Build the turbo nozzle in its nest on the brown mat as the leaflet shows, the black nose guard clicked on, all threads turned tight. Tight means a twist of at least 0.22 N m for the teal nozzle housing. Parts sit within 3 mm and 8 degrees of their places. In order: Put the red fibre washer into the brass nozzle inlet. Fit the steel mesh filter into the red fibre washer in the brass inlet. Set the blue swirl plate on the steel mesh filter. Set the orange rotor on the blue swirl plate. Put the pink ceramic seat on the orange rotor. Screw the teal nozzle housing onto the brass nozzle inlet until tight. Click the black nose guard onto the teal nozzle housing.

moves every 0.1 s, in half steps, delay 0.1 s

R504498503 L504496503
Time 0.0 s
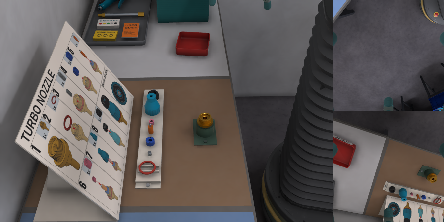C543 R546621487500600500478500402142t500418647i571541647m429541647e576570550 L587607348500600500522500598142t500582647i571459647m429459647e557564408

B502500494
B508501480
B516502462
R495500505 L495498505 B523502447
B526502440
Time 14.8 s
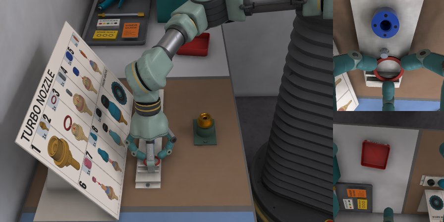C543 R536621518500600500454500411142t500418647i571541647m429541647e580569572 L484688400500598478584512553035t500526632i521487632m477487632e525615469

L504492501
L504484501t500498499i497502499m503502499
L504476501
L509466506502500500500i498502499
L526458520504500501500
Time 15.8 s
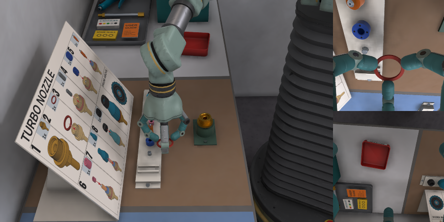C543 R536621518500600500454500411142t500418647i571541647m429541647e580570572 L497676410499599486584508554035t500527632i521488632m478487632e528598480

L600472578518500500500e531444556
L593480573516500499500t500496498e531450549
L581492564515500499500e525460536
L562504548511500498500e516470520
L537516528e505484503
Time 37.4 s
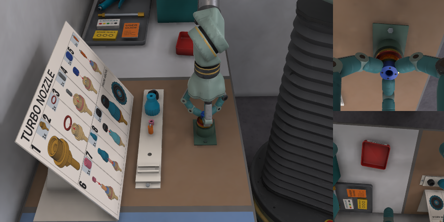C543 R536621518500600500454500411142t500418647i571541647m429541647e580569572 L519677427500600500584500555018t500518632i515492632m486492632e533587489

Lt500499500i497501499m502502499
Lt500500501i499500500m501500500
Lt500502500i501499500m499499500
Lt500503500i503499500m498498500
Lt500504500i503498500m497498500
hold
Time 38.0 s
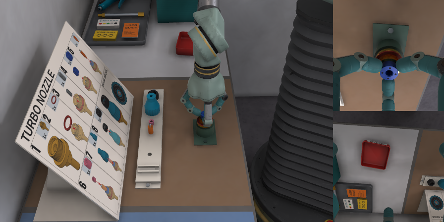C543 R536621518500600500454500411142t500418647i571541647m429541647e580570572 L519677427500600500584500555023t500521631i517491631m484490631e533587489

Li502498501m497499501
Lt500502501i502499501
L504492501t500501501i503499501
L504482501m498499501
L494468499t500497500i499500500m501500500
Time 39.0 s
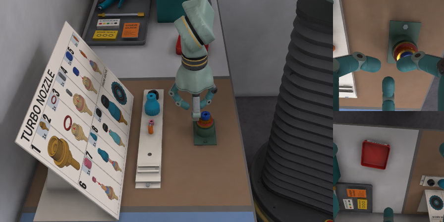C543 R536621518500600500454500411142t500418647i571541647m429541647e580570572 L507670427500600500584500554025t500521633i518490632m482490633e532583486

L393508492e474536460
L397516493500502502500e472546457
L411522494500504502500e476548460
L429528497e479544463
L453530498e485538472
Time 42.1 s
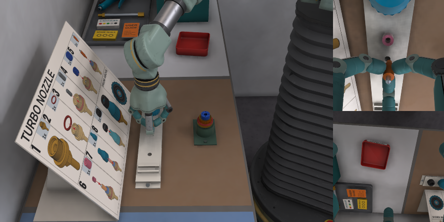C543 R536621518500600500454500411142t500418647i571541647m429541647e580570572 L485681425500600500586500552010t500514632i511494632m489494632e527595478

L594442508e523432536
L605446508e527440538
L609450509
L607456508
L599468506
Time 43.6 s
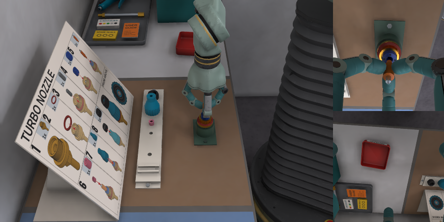C543 R536621518500600500454500411142t500418647i571541647m429541647e580570572 L519669427500600500586500552010t500514632i511494632m489494632e534580488

L504500501
L504502503
L504508503
L504512501
L502514500
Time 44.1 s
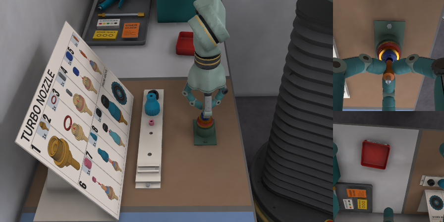C543 R536621518500600500454500411142t500418647i571541647m429541647e580570572 L519670427500600500586500552010t500514632i511494632m489494632e534581488

L502514500
hold
L504504501
hold
hold
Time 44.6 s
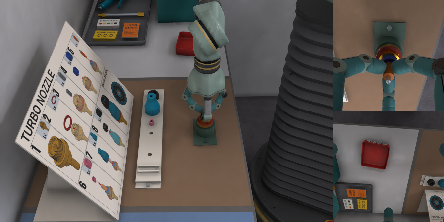C543 R536621518500600500454500411142t500418647i571541647m429541647e580570572 L519673427500600500586500552010t500513632i511494632m489494632e534583488

hold
Lt500498499i497502499m503502498
Lt500499499i499501499m501501499
Lt500501500i501500500m499500500
Lt500502500i502499500m498499500
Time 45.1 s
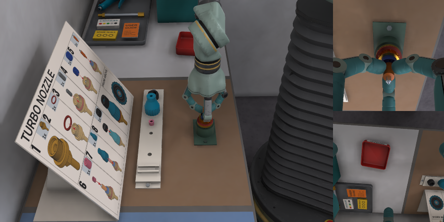C543 R536621518500600500454500411142t500418647i571541647m429541647e580570572 L519673427500600500586500552011t500514632i512494632m489494632e534583488

Lt500503500i503498500m497498500
Lt500504500i504498500m496498500
L502496500t500504500i503497500m496497500
hold
hold
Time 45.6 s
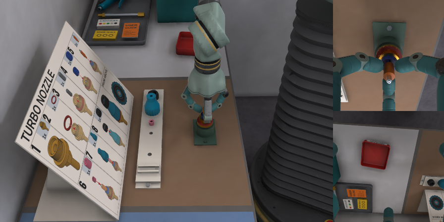C543 R536621518500600500454500411142t500418647i571541647m429541647e580570572 L519673427500600500586500552021t500519632i516491632m484491632e534583488

Li501499501
L502494500t500500501
L502484500
L502470500
L504454501
L500448502t500501500i501500500m499499501
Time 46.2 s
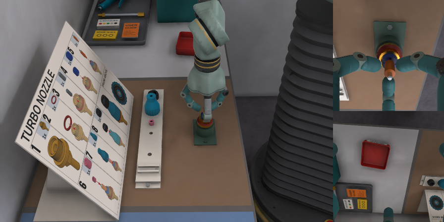C543 R536621518500600500454500411142t500418647i571541647m429541647e580570572 L519671427500600500586500552023t500520633i517490633m483490632e534582488

L478458506500498500500
L453478509500496500500e500496498
L426502513500494500500
L409520516500494500500
L398532519500492500500
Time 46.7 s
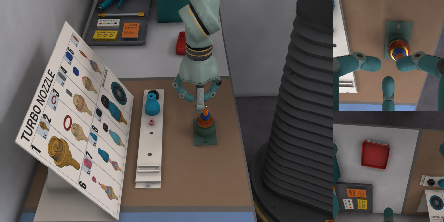C543 R536621518500600500454500411142t500418647i571541647m429541647e580570572 L510665429500600500584500554025t500521633i518490633m482490633e534580488

L398540519500492502500e479564485
L402544518500492502500e478564479
L410546518500492502500e477562473
L425546515500492502500
L445544511
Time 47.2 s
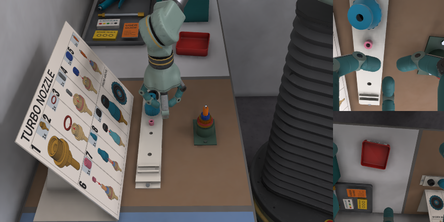C543 R536621518500600500454500411142t500418647i571541647m429541647e580570572 L489675433501600500581500558025t500521633i518490633m482490633e530592484

L468538508502496502500
L487530503
L498518502
hold
hold
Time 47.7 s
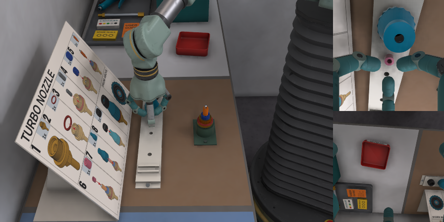C543 R536621518500600500454500411142t500418647i571541647m429541647e580569572 L483682434500600500580500560025t500521633i518490633m482490633e529599482

L504496501
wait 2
L504504501
L504514501
L504520501
L502522500t500495500i496502500m504503500
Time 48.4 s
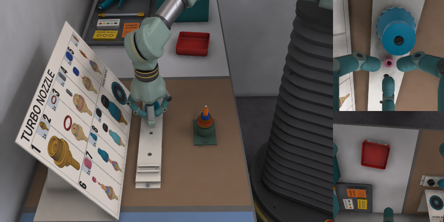C543 R536621518500600500454500411142t500418647i571541647m429541647e580569572 L483684434500600500580500560025t500521633i518490633m482490633e529600482

L502518500i495502500m505503500
L502514498t500495500i495502500
Lt500496500i495503500m505503500
L504500501t500496500i495503500m505503500
Lt500501500i500501500m503501500
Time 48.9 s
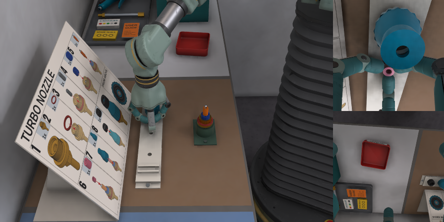C543 R536621518500600500454500411142t500418647i571541647m429541647e580569572 L483688434500600500580500560012t500514633i512493633m488493633e528603482

Lt500499498i497502497m503502497
L502498500t500497497i495503495m505503495
Li495502496m504502496
hold
Li496502498
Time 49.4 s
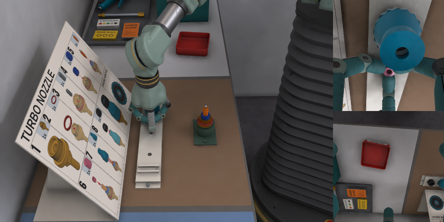C543 R536621518500600500454500411142t500418647i571541647m429541647e580570572 L483688434500600500580500560010t500514632i512494632m489494632e528603482

hold
hold
L504494501
hold
hold
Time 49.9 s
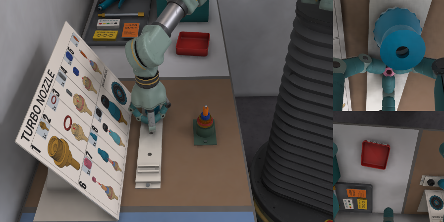C543 R536621518500600500454500411142t500418647i571541647m429541647e580569572 L483688434500600500580500560011t500514632i512494632m489494632e528603482

hold
L502482500
L506468501
L521450498
L542440495e509448516
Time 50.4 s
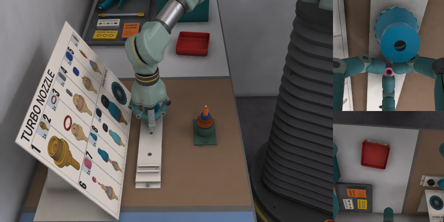C543 R536621518500600500454500411142t500418647i571541647m429541647e580569572 L484684434500600500580500560011t500514632i512494632m489494632e529600483

L565432491
L586428488
L599428486
L605428485e524432523
L607434486e523434517
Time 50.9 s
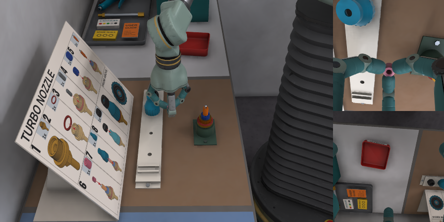C543 R536621518500600500454500411142t500418647i571541647m429541647e580570572 L501670431499600500580501560011t500514632i512494632m489494632e533585488

L603442485e522436513
L593460487m503502498e517452508
L576476489
L550498494
L525512497
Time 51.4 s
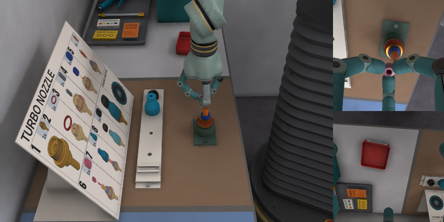C543 R536621518500600500454500411142t500418647i571541647m429541647e580569572 L519662428499600500580501560011t500514632i512494632m489494632e536575489

L508514500
hold
hold
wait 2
L504500499
L502504498
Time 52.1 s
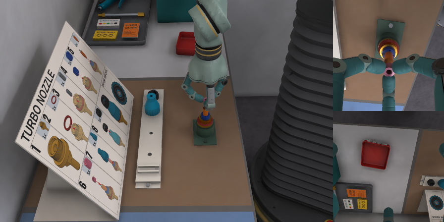C543 R536621518500600500454500411142t500418647i571541647m429541647e580569572 L519664428500600500580500560011t500514632i512494632m489494632e536577489

L502508498
L502512500
L504514501
L504512501
L504508501
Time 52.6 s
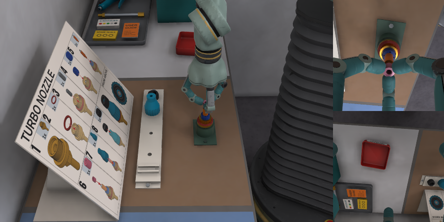C543 R536621518500600500454500411142t500418647i571541647m429541647e580569572 L519667427500600500580500560011t500514632i512494632m489494632e535579489

hold
hold
Li495503497
hold
hold
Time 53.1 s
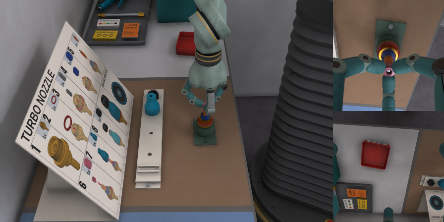C543 R536621518500600500454500411142t500418647i571541647m429541647e580569572 L520668427500600500580500560010t500514632i511494632m489494632e535580489

Lt500500501i498501499m500501501
Lt500514511i510494510m490495509
Lt500535517i534480518m466480518
Lt500554514i548472514m452471514
Lt500546504i544474504m454472503
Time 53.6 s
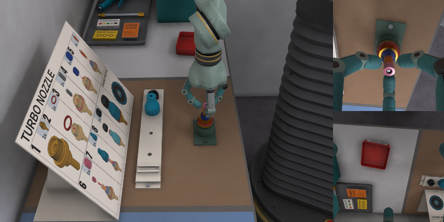C543 R536621518500600500454500411142t500418647i571541647m429541647e580569572 L520668427500600500580500560059t500539647i532482648m468482648e535580489

Lt500529498i527484498
Lt500516496i515491496m486492496
Li507496498
Lt500505499
Lm499499500
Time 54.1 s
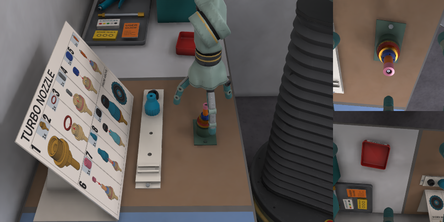C543 R536621518500600500454500411142t500418647i571541647m429541647e580569572 L520668427500600500580500560142t500582647i570459647m430460647e535580489

Lt500501500
L502490500t500489500i493504500m508505500
L502480500t500487500i490506500m511506500
L495472505t500489500i491506500m510506500
L481470512t500492499i491505499m509505499
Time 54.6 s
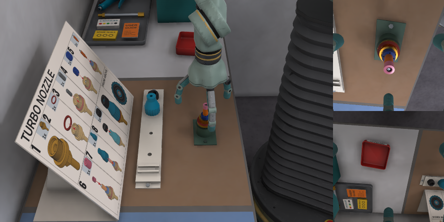C543 R536621518500600500454500411142t500418647i571541647m429541647e580569572 L519666427500600500580500560125t500571647i561465647m440465647e535578489

L465478521t500494500i491505500m510506500e510494512
L447486528500498500500t500495500i491505500m510506500e507504514
L436496533t500494500i490506500m511506500e504514511
L429502538t500493500i490506500m510506500e501524513
L426506540500498500500t500492500i490506500m510506500e499520506
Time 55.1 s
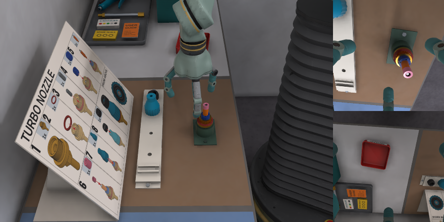C543 R536621518500600500454500411142t500418647i571541647m429541647e580570572 L508664433500600500579500561095t500560647i547473647m455474647e537579492

L426508540t500492500i490506500m510506500e496512499
L426510540t500491500i490506500m510506500e493514494
L427514538500498502500t500491500i490506500m509505500e491522494
L431516537t500491500i495503500m504502500
L435518535500498502500t500488500i495503500m503502500
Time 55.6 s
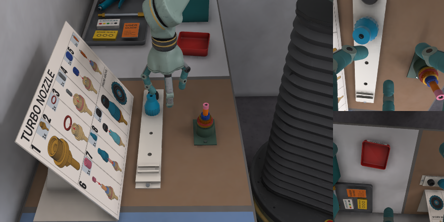C543 R536621518500600500454500411142t500418647i571541647m429541647e580570572 L492667442500600500578500562065t500547647i533481647m468481647e536582491

L447520530t500488500
L458522524t500498499i493504499m506504499
L474524515t500497500i499500500m501500500
L488524508t500498500e493538496
L498520502
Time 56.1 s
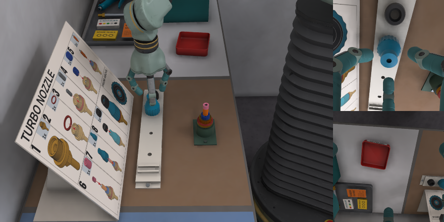C543 R536621518500600500454500411142t500418647i571541647m429541647e580570572 L483672447500600500578500563053t500537647i529483647m471483646e534588490

hold
L502502500
hold
L504498501500498500500
hold
hold
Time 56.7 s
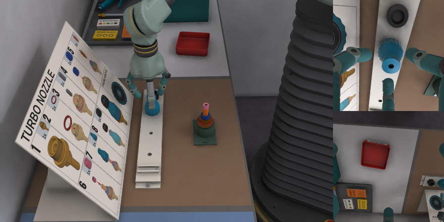C543 R536621518500600500454500411142t500418647i571541647m429541647e580570572 L483674447500600500578500563054t500536647i530483647m470482647e534592490

L504510503
L505524505
L507538506
L505542503t500496500i496503500m503502500
L504538501t500495500i495503500m504503500
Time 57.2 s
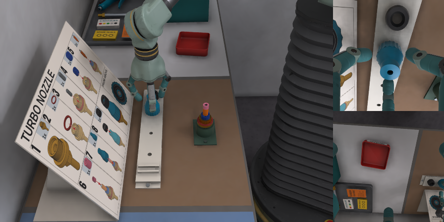C543 R536621518500600500454500411142t500418647i571541647m429541647e580570572 L483678447500600500578500563054t500535647i530483647m470482647e534595491

L504528499t500495500i495503500m504503500
L504516499t500495500i495503500m504503500
Lt500495500i495503500m504502500
Lt500495500i495503500m504502500
Lt500498499i496502498m503502499
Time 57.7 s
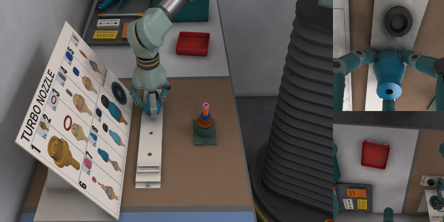C543 R536621518500600500454500411142t500418647i571541647m429541647e580570572 L483684447500600500577500563040t500528647i524486647m475486647e533599491

L502498502t500493497i490506495m510506496
Lt500488495i484510492m516509493
Lt500486495i483510492m517509492
L502496500t500487495
Lm516509493e497496495
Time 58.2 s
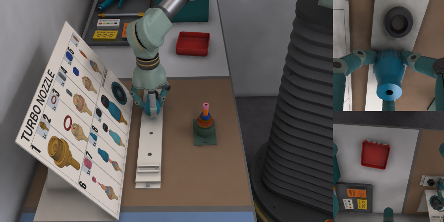C543 R536621518500600500454500411142t500418647i571541647m429541647e580570572 L483684447500600500577500563037t500527646i522487646m477487646e533600491

Lt500489496i486508494m513508495e494480489
Lt500492497i488507495m511506496e491470484
L504492501
L504480501
L509466498500502500500t500491497
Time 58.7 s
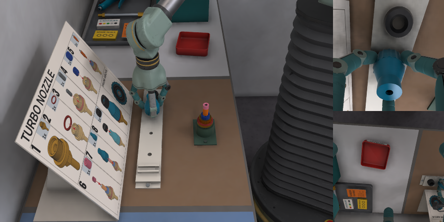C543 R536621518500600500454500411142t500418647i571541647m429541647e580569572 L483683447500600500577500563037t500527646i522487646m476486646e532594489

L525446489500504500500
L548434477500506500500
L573426466500510500500
L589422457500512500500e520420504
L601424450500514500500e519416496
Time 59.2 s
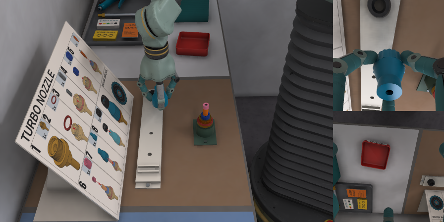C543 R536621518500600500454500411142t500418647i571541647m429541647e580569572 L493670442499600500581500559037t500527646i522487646m476486646e535582491

L605428447500514500500t500490497i487507495m512508495e519418490
L608436445500514498500t500489496i485508494m514509494e516424483
L603448448500512498500t500487495i484509493m516509493e513434478
L591472456498510498500e505456477
L570498468498508498500m515509493
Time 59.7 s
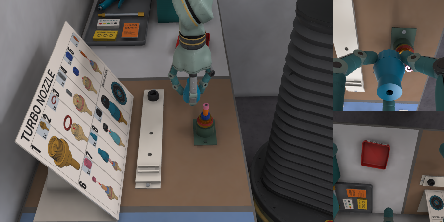C543 R536621518500600500454500411142t500418647i571541647m429541647e580570572 L514659430499600500586500551037t500527646i522487646m476487646e539566487

L543522480t500491497i489507495m511506495
L520538492
L507546497
L502544500
L502538500
